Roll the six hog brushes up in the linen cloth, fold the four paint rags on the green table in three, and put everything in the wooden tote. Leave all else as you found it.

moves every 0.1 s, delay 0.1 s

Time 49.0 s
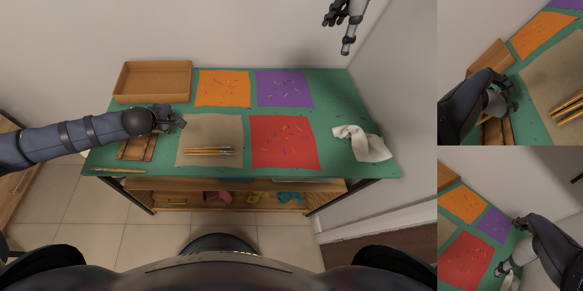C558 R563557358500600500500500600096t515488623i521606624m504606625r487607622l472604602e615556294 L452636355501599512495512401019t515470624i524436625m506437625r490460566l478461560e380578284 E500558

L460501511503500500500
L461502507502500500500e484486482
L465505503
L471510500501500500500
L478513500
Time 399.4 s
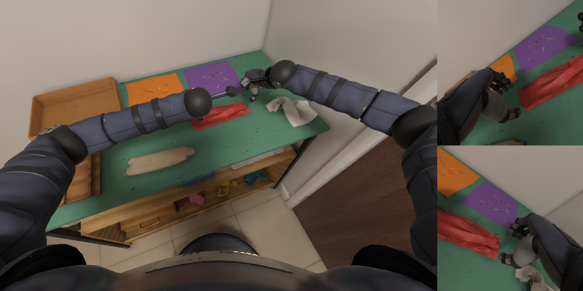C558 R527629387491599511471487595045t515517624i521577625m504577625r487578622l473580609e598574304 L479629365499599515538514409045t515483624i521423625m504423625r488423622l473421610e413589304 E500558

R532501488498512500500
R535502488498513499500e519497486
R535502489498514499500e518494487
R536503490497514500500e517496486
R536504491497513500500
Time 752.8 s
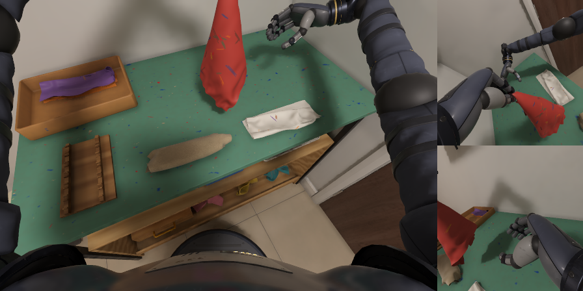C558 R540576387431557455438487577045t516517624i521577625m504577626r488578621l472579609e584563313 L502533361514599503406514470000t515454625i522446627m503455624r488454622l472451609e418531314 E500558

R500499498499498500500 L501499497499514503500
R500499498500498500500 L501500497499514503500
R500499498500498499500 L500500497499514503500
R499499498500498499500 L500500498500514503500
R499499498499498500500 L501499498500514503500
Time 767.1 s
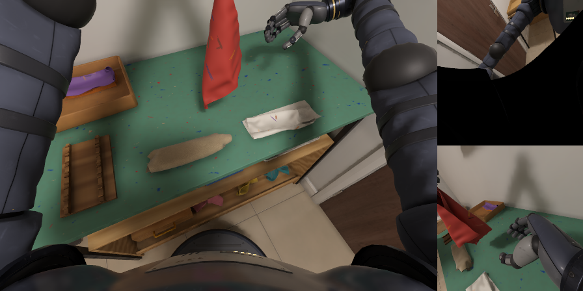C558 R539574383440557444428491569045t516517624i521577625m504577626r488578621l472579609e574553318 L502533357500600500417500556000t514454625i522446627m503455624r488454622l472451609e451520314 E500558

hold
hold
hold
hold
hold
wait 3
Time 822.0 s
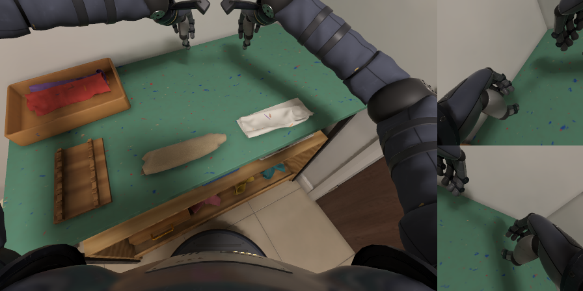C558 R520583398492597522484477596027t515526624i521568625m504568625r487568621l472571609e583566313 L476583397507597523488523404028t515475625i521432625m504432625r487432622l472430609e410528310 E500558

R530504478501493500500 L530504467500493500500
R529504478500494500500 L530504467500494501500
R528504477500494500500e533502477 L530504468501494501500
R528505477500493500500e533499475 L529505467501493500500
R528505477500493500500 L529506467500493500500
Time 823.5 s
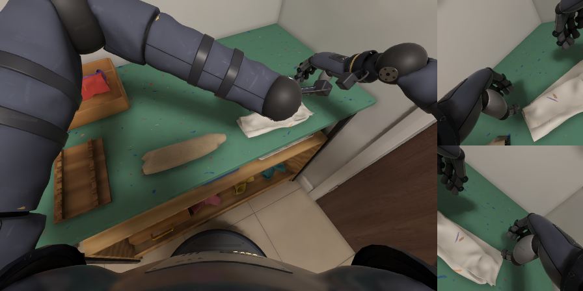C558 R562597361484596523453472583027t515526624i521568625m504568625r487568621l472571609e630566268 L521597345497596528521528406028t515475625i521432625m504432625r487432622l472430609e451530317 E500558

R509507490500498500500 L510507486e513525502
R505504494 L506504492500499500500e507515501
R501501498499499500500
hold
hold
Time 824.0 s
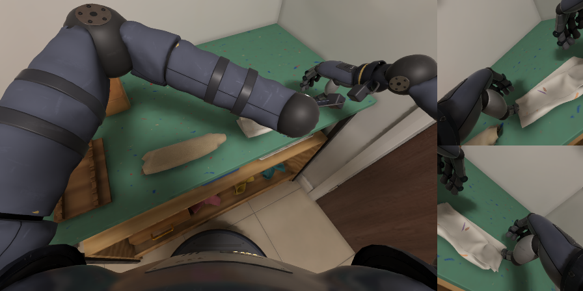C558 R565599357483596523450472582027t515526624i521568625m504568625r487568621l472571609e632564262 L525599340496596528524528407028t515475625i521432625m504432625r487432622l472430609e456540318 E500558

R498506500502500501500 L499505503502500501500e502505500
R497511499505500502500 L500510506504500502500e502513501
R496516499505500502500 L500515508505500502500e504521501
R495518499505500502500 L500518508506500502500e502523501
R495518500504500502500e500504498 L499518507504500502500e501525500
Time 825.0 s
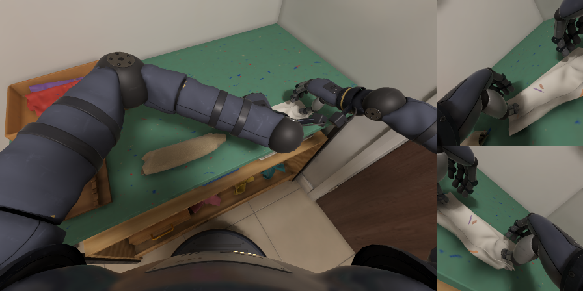C558 R562613358479593532451462579027t515526624i521568625m504568625r487568621l472571609e632569260 L524613346492592537523538410028t515475625i521432625m504432625r487432622l472430609e456558318 E500558

hold
hold
hold
R499500501
R499500503 L499500501e496506500
R499500504 L499500502e497511499
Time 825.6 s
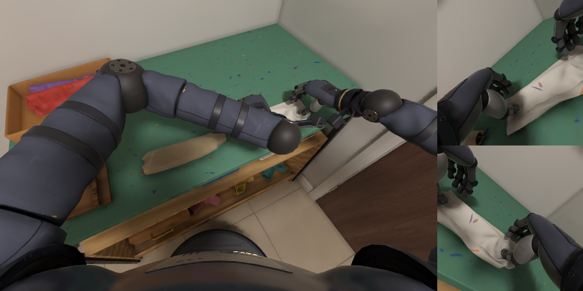C558 R562614359479592532451462579027t515526624i521568625m504568625r487568621l472571609e631569261 L523614346492592537523538410028t515475625i521432625m504432625r487432622l472430609e456560318 E500558

R498500503 L499500502e497510499
R498499503 Le497507499
R499499503 L499500501e497508499
R499500503 L499500502e497508499
R499500503 Le498507499
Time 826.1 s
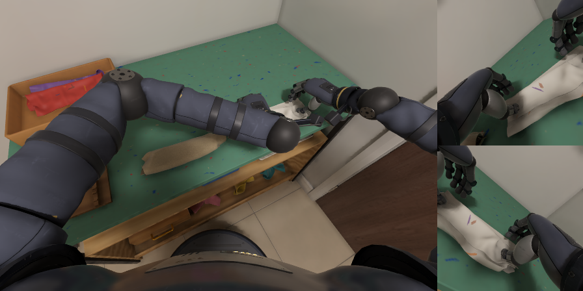C558 R561614360479592532451462579027t515526624i521568625m504568625r487568621l472571609e631571263 L523614347492592537523538410028t515475625i521432625m504432625r487432622l472430609e454565317 E500558

hold
R499500500
hold
hold
R500500501 L499500501e498505499
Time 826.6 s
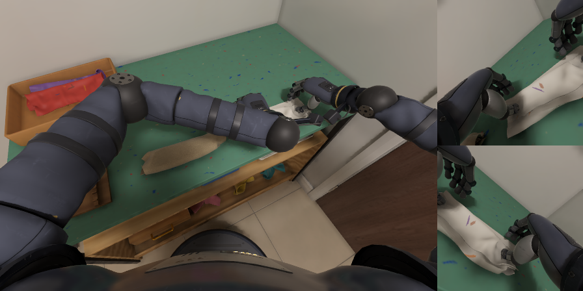C558 R561614361479592532451462579027t515526624i521568625m504568625r487568621l472571609e630571264 L523614347492592537523538410028t515475625i521432625m504432625r487432622l472430609e453567317 E500558

R500501502 L499501502e498509498
R499501502 L499501502e499509498
R498500502 L499501502e498506499
R498500502 L499500502e496506499
R499500503 L499500502e497508498
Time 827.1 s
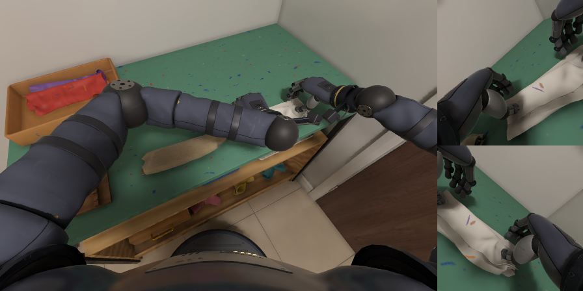C558 R560614362479593532451462579027t515526624i521568625m504568625r487568621l472571609e630571264 L523614348492592537523538410028t515475625i521432625m504432625r487432622l472430609e452570317 E500558

R499500503 L499500501e498508498
R499500503 L499500502e498507498
R499500502 Le498505499
R499500502 L499500501
hold
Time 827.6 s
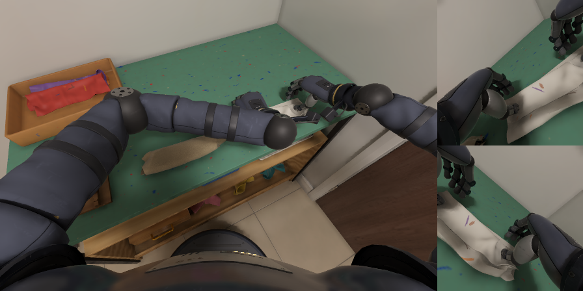C558 R560614364479593532451462579027t515526624i521568625m504568625r487568621l472571609e629572266 L522614349492593537523538410028t515475625i521432625m504432625r487432622l472430609e451574316 E500558

hold
hold
R499500501
R498500503 L500500501
R498499503
R499499503 L499499501
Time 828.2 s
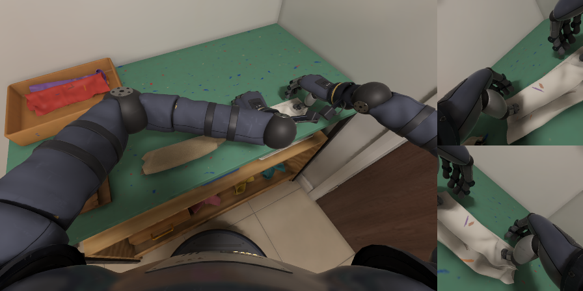C558 R559614365479593532451462579027t515526624i521568625m504568625r487568621l472571609e629573266 L522614350492592537523538410028t515475625i521432625m504432625r487432622l472430609e451574316 E500558

R499500503
R498500503
R499500503 L500500501
R499500503
R499500502
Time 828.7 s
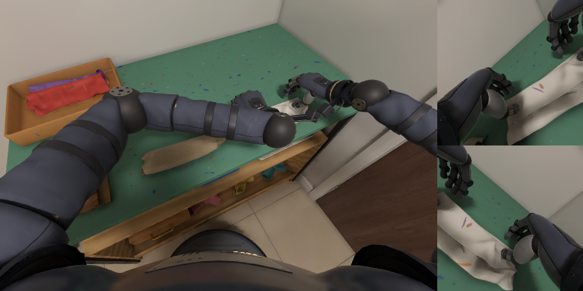C558 R559614366479592532451462579027t515526624i521568625m504568625r487568621l472571609e628573268 L522614350492592537523538410028t515475625i521432625m504432625r487432622l472430609e451574316 E500558

R499499502 L499500500
hold
R499500501
L500500500
hold
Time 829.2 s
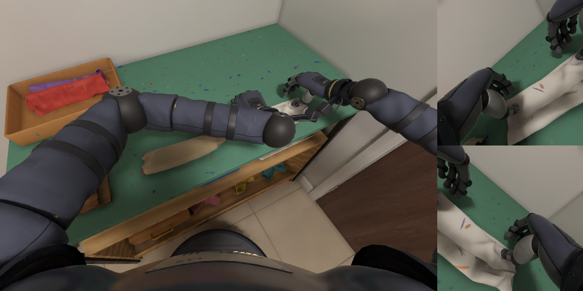C558 R558614367479593532451462579027t515526624i521568625m504568625r487568621l472571609e627574269 L522614350492592537523538410028t515475625i521432625m504432625r487432622l472430609e451574316 E500558

Rt500499500i500501500m500501500r501501500 Lm500499500r500499500l500499500
R500497499 L500497500
R500492499 L500492499
R501488496499500500500r500501500 L501488496499500500500
R503487492497500499500 L503488493497500499500
R505490488495500497500 L504490489494499498500
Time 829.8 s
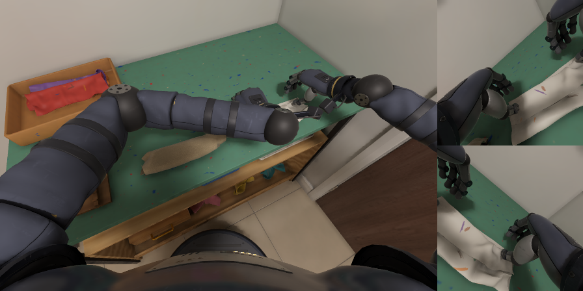C558 R559610366479593530451463579029t515525624i521569625m504569625r488569621l472571609e628573268 L522610349492593536523537410028t515475625i521432625m504431625r487431622l472429609e451573316 E500558

R506493485493499496500 L505494485492499498500
R507496483491499495500 L506497483491499497500e505498500
R507498483491500495500 L506499483491499497500e505493501
R506501483492500496500 L505500484491500497500e503490502
R507503484493500496500 L504503485492500497500e502490502
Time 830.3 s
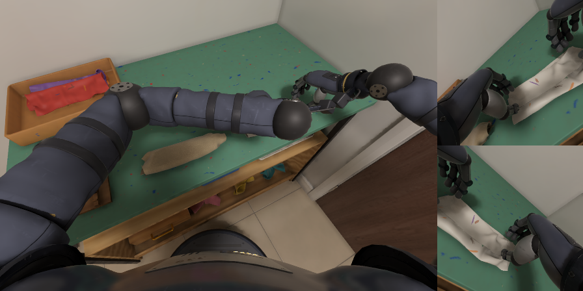C558 R562608357487598517449479583029t515525624i521569625m504569625r488570621l472571609e630568266 L525608340497598521526521406028t515475625i521432625m504431625r487431622l472429609e453572316 E500558

R506505486494500497500 L504505487494500498500e502491502
R504505489495500498500 L504505488495500499500e503495501
R504506491496500498500 L503505491496500499500e502499500
R503505493497500498500 L502504493497500499500e502498500
R501503495 L501503495498500499500e500495501
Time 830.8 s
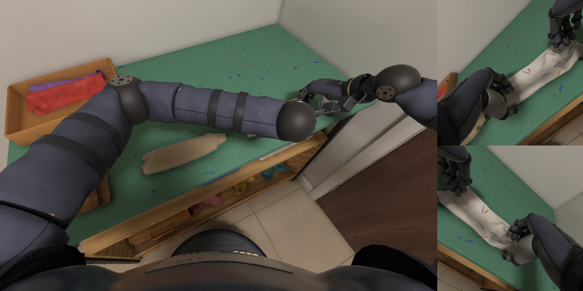C558 R566611350492599508448489585029t515525624i521569625m504569625r488570621l472571609e632565263 L527611333500599511527511404028t515475625i521432625m504431625r487431622l472429609e454568317 E500558

Le500496501
hold
R500500500
hold
R500501500 L500501500
R500503500 L500503500
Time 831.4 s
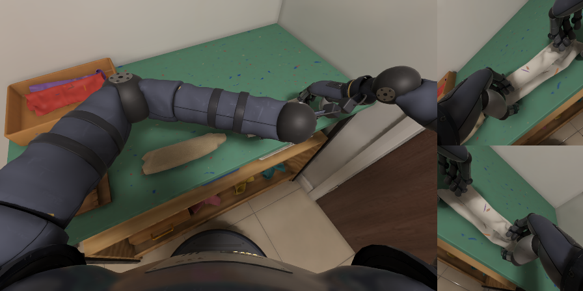C558 R566611349492599507448490585029t515525624i521569625m504569625r488570621l472571609e632565263 L528611332501599510527510404028t515475625i521432625m504431625r487431622l472429609e455567317 E500558

R500505499 L500505500
R500506499 L500506500
R500506500 L500506500
R500506500 L500506499
R500505499 L500506499
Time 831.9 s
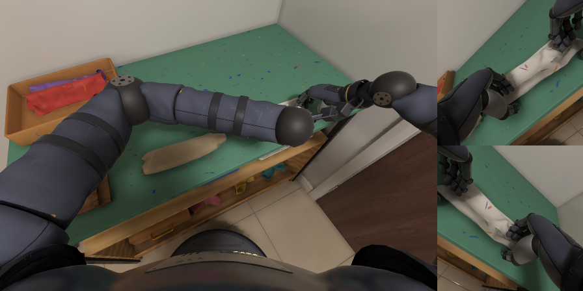C558 R566614349492599507448490585029t515525624i521569625m504569625r488570621l472571609e632566263 L528614332501599510527510404028t515475625i521432625m504431625r487431622l472429609e455568317 E500558

R500504499 L500505500
R500504499 L500503500
R500504500 L500503500
hold
R500503500499500500500r500499501
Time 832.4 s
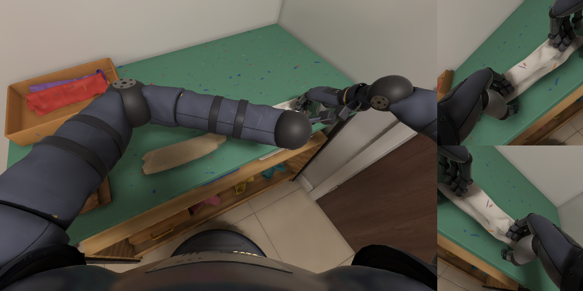C558 R566616349492599507448490585029t515525624i521569625m504569625r488570621l472571609e632566262 L528616332501599510527510404028t515475625i521432625m504431625r487431622l472429609e455570317 E500558

Lt500501499
R500502499
Lt501501500
R500502500t500503500i500496500m500496500r500494500l500495500 Lt500497500i500503500m500504500r500504500l500504500
R499502502t500504500i500495500m500495500 L499501502m500505500r500505500l500505500
R498502504i500495500m500495500r500494499l501494500 L498501504i500503500r500505500l500505500
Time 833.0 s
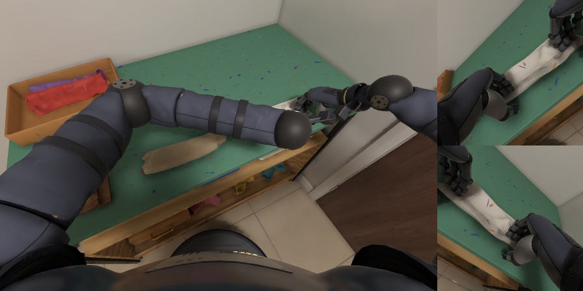C558 R566616349492600506448491585027t515526624i521568625m504568625r488568622l472570610e632566263 L528616332501599510527509404027t515475624i521432625m504432625r487431622l472430609e455570317 E500558

R498502505t500505500i500496500m500496500 L497501506t500496500i500503500m500504500r500504500l500504500
R498502505t500506500 L498501506t500496500i500503500
R498502505t501509498i500496499m500498499r500495500l500495500 L498501505i500503500
R498502505t502520494i500491497m500495498r500494500l500494500 L498501505t500499500i500499500r500502500l500502500
Rt500503499i501500500m500499500r500501500l500501500 L498501504t501492498i500503499m500502499r500505500l500504500
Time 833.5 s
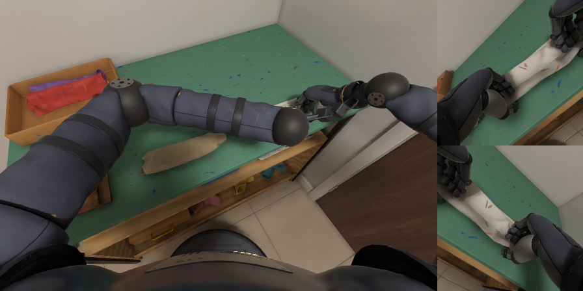C558 R565616351493600506448491585018t515529625i521562625m504562625r488562621l473563610e631567265 L527616334501600510527509404019t515472624i521437625m504438625r487437622l472436609e453569317 E500558

Rt500499501i500501501r500498500l500498500 Lt502482495i500507498m500505498l500504500
Rt500499500i500500501m500501500 Lt503474491i500512496m500507497
R500500500t501506498i499496499m500499499r500496500 Lm500506498r500502500l500502500
Rt500505499i500497499m500498500r500497500l500497500 Lt500488495i499506498l500502500
Rt500500501i500499500m500499501 Lt499494498i499505499m500503500r500502500
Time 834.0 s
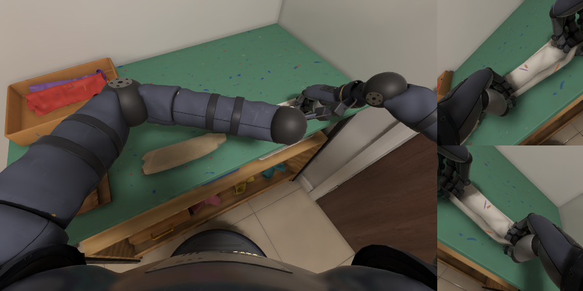C558 R565617351492600506448491585009t516536623i521559625m504560624r488558621l472559610e631568265 L527617335501599510527509404000t518458621i521443623m504442624r487442622l472440609e453569317 E500558

Ri500501500 Lt499496499i499504499l500502500
Rt500497501r500499500 Lt499499500i500503500m500502500r500502500
Rr500498500l500499500 Lt498501501i500502500r500502500l500502500
Ri500500501 Lt498503501i500501500m500501500
Rt499498501i500500501 Lt498504502i500500501r500502500l501502500
Lt499504502m500500501
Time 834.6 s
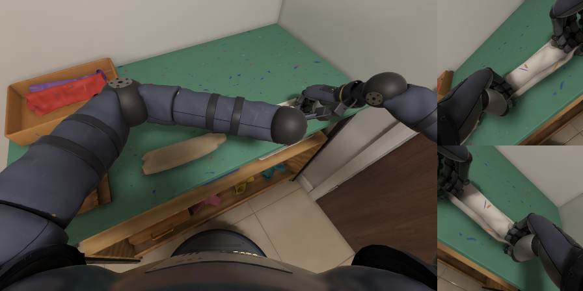C558 R565617351492600506448491585007t516537623i521558624m504559625r488555622l472557610e631568265 L527617335501599510527510404001t517459622i520443624m504444624r487445622l472443609e453569317 E500558

Lt499504502i501499501
Rm500499500r500499500l500499500 Lt500502501r500501500l500501500
Rt500499500 Li500501500m500501500r500502500l500502500
Rt500501500i500499500 Lt500499500
Rt501509497i500495498m500497499 Lt501490497i499506498m500503499
R499500501t502520493i500489496m501494498 L500500501t502479492i499511496m501506498
Rt503529486i499484493m501491496r500499500l500499500 Lt504471486i499516493m501509496r500501500l500501500
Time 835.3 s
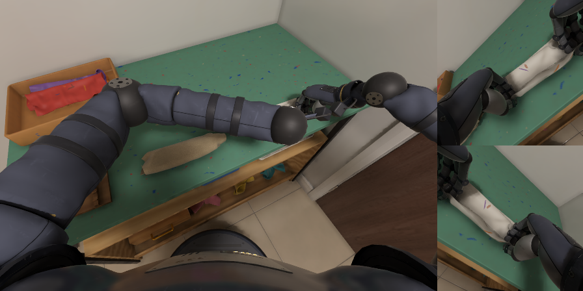C558 R565617351492600506448491585001t516540623i521555624m504557625r488553622l472555610e631568265 L527617335501599510527510404001t515461623i520445625m504445625r487449622l473447609e453569317 E500558

R499500501
R500500501
R500500501l500499500 L499500501r500501500
R499500501i501484494m500492497r500499500 Lm500509496l500501500
R499500502 Lt504473486
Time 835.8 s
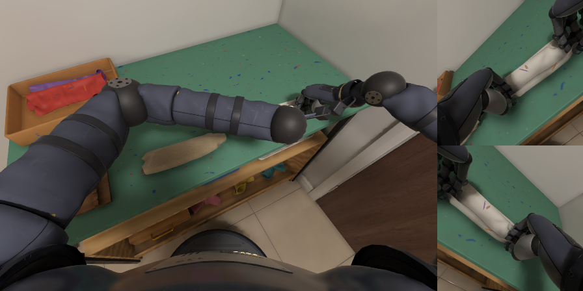C558 R564616352492600506448491585000t515542622i519556625m504556624r488552622l472554610e630568266 L526617335501599510527510404000t515459623i519445625m504446625r487450622l473448609e453569317 E500558

Rt503525487 Li501516493
Rt503524488i497483493r500499500l500499500
Rm500494497
Rr500499500 Lr500501500
Rm501493497l500499500
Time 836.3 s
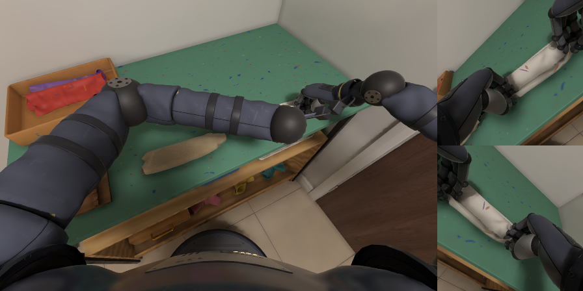C558 R564616352492600506448491585000t515545621i523556625m504554624r488551622l472553610e630568266 L526616335501599510527510404000t517459623i523445625m503446625r487450622l473448610e453569317 E500558

R500501500i498482492r500499500
hold
Rt503524488
R500499500i494484493l501499500 L500498501
R499495500 L500495501
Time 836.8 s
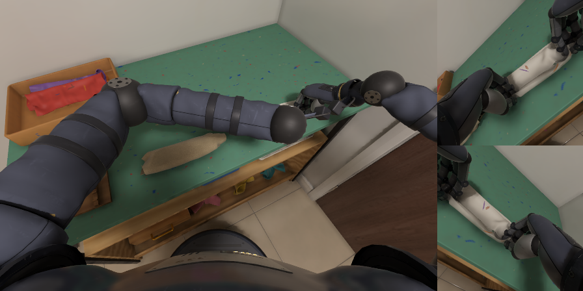C558 R564617352492600506448491585000t517545622i527554625m504553624r488550622l472552610e630568266 L526616335501599510527510404000t517459623i523445625m503446625r487451622l473448610e453569317 E500558

R498491501m500493497r500499500 L500492502
R498489502i494483493 L500489502
R498488503501500501500 L499488503501500501500
R497488503502500502500i495482492 L499488504503500501500
R497488504503500502500t504524488i497481492m501492497l500499500 L499488504503500500500
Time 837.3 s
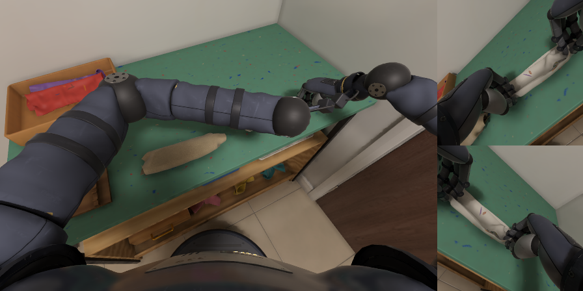C558 R563611353491599507448489585000t515546622i522556626m504553624r488549622l473551610e630568267 L526611337500599511527511404000t517459623i523445625m503446625r487451622l473448610e453567317 E500558

R498487505504500502500 L498488505503500500500
R498487505504499502500 L497488505504500501500
R498489504503499502500r500499500 L498489505504500501500
R498490504502500502500t505524487 L498490504503500501500e499489502
R498491504502500501500i502480491 L498491504503500501500e501491501
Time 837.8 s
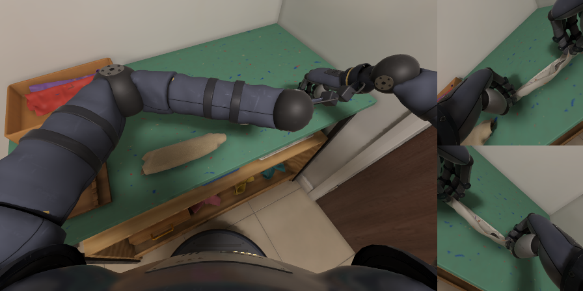C558 R562605356488598513448483584000t513546622i518556626m503553625r488549622l473550610e630567267 L525605340499598517527517405000t517459623i523445625m503447625r487451622l473448610e452563318 E500558

R498493504502500501500 L498493503502500501500e499493501
R498494503502500501500 L499494503502500501500e499495501
R499496502502500501500t506524487 L499496502
hold
hold
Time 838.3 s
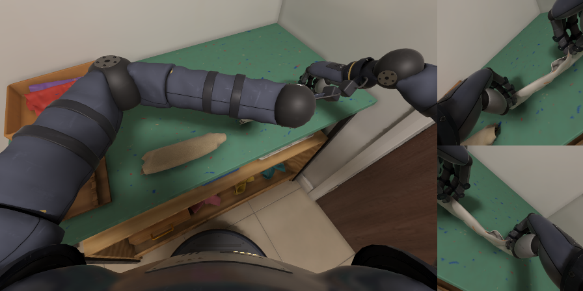C558 R561601358486598517448478583000t513546622i517556626m503553625r488548622l473550610e630566267 L524601342497598521526521406000t517459623i523445625m503447625r487451622l473448610e452559319 E500558

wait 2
R499498501 L499497501
R498495502 L499494502501500500500
R498492503501500501500 L498492503
R498490504 L498491504502500500500
R498489504502500501500 L498490504e498491501
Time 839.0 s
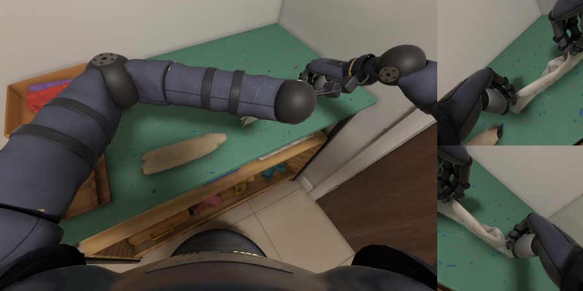C558 R561599359485597517449478583000t513546622i518556626m503553625r488548622l473550610e630566268 L524599342497597522526522406000t517459623i523445625m503447625r487451622l473448610e452558319 E500558

R498489503 L498489504502500501500e499487501
R498489503501500501500 L497489503e499484501
R498489503502500501500 L498489503501500500500e498483501
R499490503 L498490503501500500500
R499490503501500500500 L498491502502500501500
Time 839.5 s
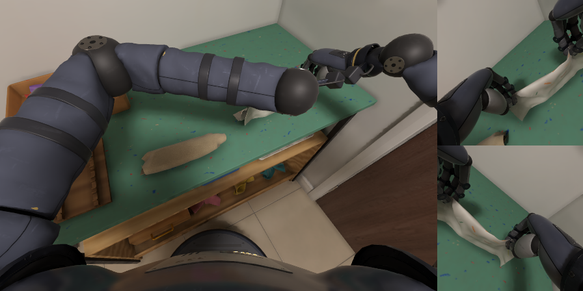C558 R560594361483597520449474582000t513546622i518556626m503553625r488548622l473550610e629566270 L523594345496597525526525407000t517459623i523445625m503447625r487451622l473448610e451551319 E500558

R498491502501500501500 L499491502
R498493502 L499492502
R499494501501500500500 L499494501501500500500
R499495501501500500500 L499496501
L500497501
